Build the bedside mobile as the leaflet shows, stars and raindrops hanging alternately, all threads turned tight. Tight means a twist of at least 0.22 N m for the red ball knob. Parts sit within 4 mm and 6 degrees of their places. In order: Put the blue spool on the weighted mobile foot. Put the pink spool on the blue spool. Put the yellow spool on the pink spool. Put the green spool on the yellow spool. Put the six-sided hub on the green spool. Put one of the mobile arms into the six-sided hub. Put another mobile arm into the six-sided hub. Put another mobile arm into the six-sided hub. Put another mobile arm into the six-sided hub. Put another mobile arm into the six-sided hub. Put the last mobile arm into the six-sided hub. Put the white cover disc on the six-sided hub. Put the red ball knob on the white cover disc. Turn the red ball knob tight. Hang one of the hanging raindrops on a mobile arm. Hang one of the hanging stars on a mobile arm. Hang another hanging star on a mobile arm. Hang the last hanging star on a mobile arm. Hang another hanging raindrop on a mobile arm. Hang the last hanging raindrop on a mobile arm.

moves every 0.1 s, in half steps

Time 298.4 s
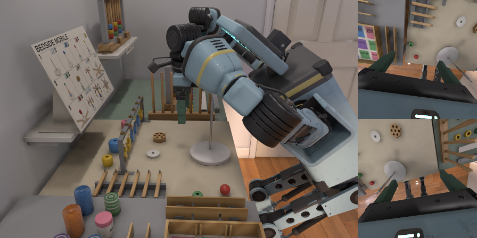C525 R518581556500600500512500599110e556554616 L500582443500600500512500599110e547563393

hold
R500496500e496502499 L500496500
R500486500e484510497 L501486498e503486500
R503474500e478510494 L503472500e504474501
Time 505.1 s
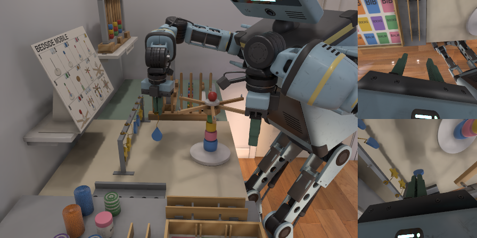C525 R478609499499600503598502481003e493541572 L543583406500600500534500594050e605553367

R528488455502420501500
R530490457503422500500
R528488458501422498500
R527490460500426500500
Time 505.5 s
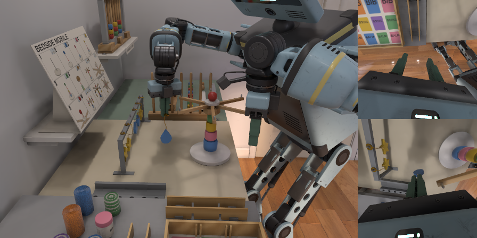C525 R484606489497600503592502540003e493541564 L543583406500600500534500594050e605552367

R527492463500432503500e504492471
R529492464500434503500
R529490467502434501500
R532492467500430500500
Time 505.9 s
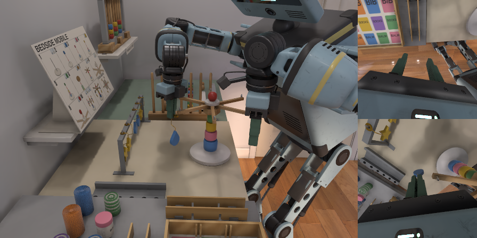C525 R490604481495600501560503580003e494541557 L543583406500600500534500594050e605552367

R533494465500428500500
R534494466500430500500
R534492466499430502500
R536494468499430502500e504498471
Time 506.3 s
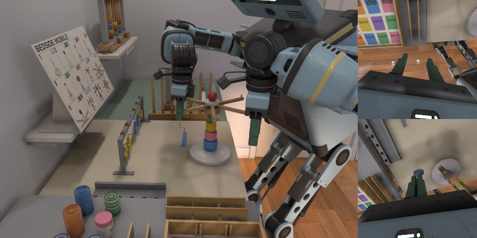C525 R497602475495600498516503599003e494542552 L543583406500600500534500594050e605552367

R536496470502432501500e506496471
R535494472502434501500
R538492472501434498500
R541494474501432498500
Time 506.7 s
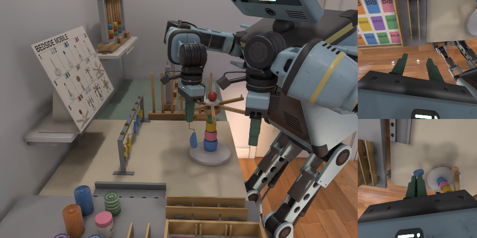C525 R506601467496600495459503591003e495542546 L543583406500600500534500594050e605553367

R541496477503430500500
R542496479503428500500
R544494480503430500500
R544496485503432500500
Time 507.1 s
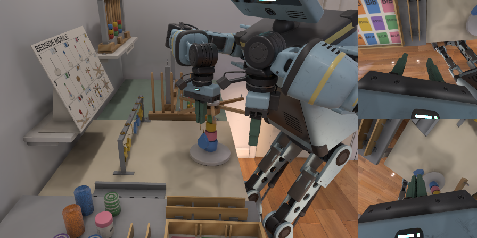C525 R515600462499600496418501557003e497543539 L543583406500600500534500594050e605553367

R542498491503438500500e508498478
R537500497504446501500e509494481
R533500502504454501500
R527500505504462498500
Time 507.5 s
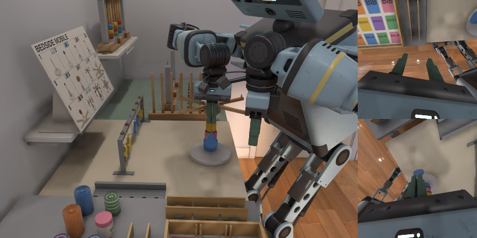C525 R524599462500600498402500518003e499543535 L543583406500600500534500594050e605552367

R522500506504472498500
R513502503503484500500
hold
hold
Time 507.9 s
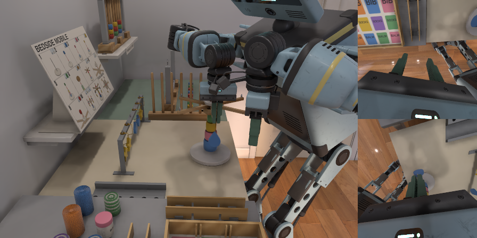C525 R527600462500600500400500504003e499544534 L543583406500600500534500594050e605552367

hold
R498498509
R497498516499502502500
R497502516
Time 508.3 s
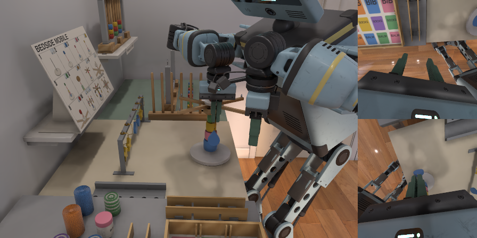C525 R527599464500600500400500505003e498543536 L543583406500600500534500594050e605552367

R498506514
R498512509
R499516502
R500518500
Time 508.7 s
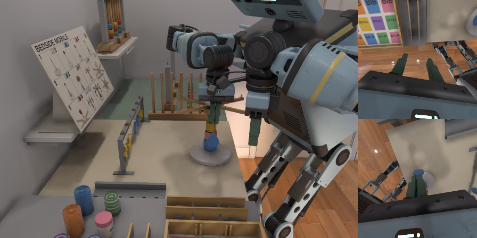C525 R526602466500600500400500505003e498545537 L543583406500600500534500594050e605552367

R500516500
R500510500
hold
hold
hold
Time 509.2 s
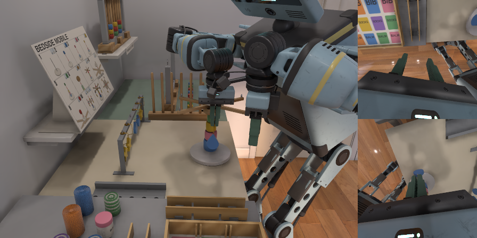C525 R526604466500600500400500505003e497546537 L543583406500600500534500594050e605552367

R500500500500500500515
hold
hold
hold
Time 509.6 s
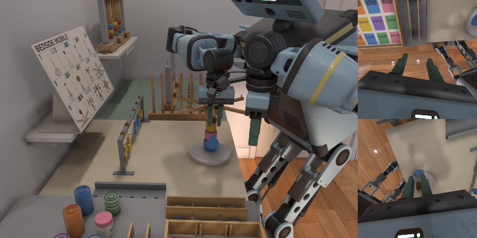C525 R526604466500600500400500505018e497546537 L543583406500600500534500594050e605552367

R500488500
R500468500
R497458500500508500500
R490462499500520500500
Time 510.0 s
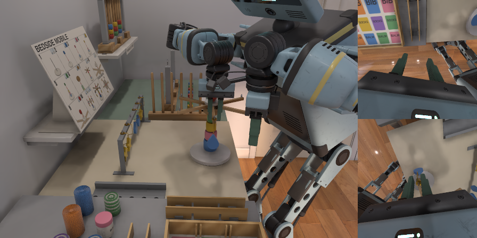C525 R526597466500600500400500510018e498543537 L543583406500600500534500594050e605552367

R482474500498534499500
R473484503498546499500e497486513
R468492504500556500505e500482516 L500500500
R465498507500562500500
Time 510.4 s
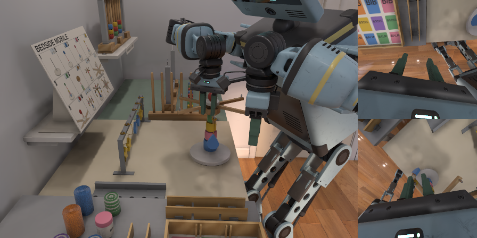C525 R520594466500600499411500545023e498539540 L543583406500600500534500594050e605552367

R464504508500568500500
R458504509498572499500
R455508512498576499500
R455510512500578500500
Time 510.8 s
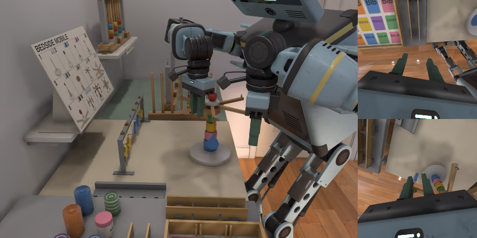C525 R510596469500600499449501586023e496539544 L543583406500600500534500594050e605552367

R455510512500578500500e497496516
R457510513500576500500e498492514
R457512513500576500500
R455512512500576500500
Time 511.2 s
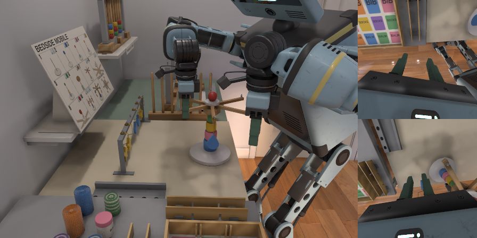C525 R502598471500600500498500600023e496539548 L543582406500600500534500594050e605553367

R455514512500578500500
R457512513500578500500
R457512513500576500500
R458512511500576500500e499498507
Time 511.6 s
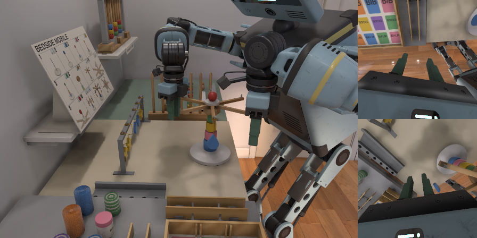C525 R491601474500600500560500580023e495539550 L543583406500600500534500594050e605553367

R455514512500578500500e500494506
R455512512500578500500
R455512512500576500500
R457514513500576500500
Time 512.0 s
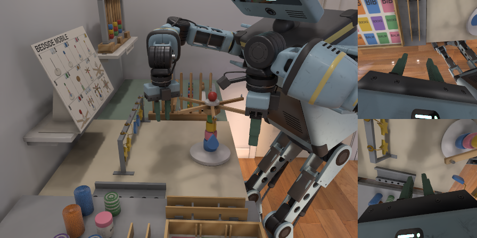C525 R481604477500600500594500533023e495539551 L543583406500600500534500594050e605552367

R457512513500578500500
R457512513500578500500
R457512510499576502500
R455514512499576502500
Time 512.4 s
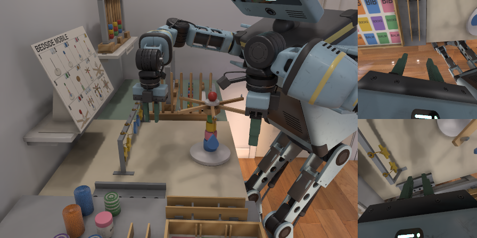C525 R472607479500600500597500475023e494541552 L543583406500600500534500594050e605552367

R457514513500576500500e500500497
R457514513500578500500
R457512510500578500500
R455516512500576500500
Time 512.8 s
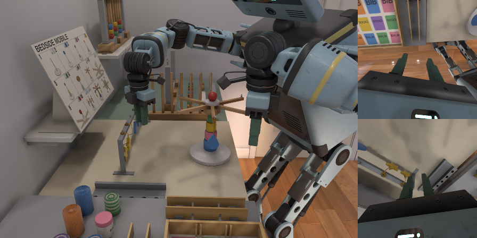C525 R462610482501600500566500425023e494542551 L543583406500600500534500594050e605552367

R455518512500576500500
R458520511500576500500
R461522511500572500500
R462522510500564500500
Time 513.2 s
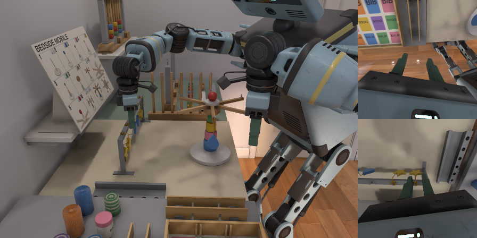C525 R453615484501600500516500401023e494546548 L543583406500600500534500594050e605552367

R472526508500548500500
R483530504499530502500
R490524502500516503500
R496512502502506501500
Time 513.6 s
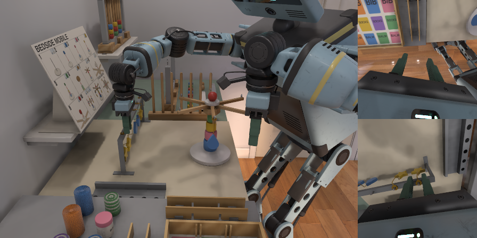C525 R449620485500600500495500400023e494549547 L543583406500600500534500594050e605552367

hold
hold
R502510501500500500500
R500522503500502500500
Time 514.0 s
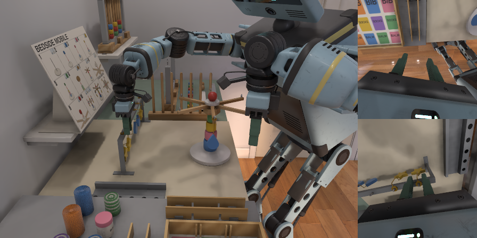C525 R450622486500600500495500400023e494550546 L543583406500600500534500594050e605552367

R500524503
R500518500500500500477
R500512500
R500506500
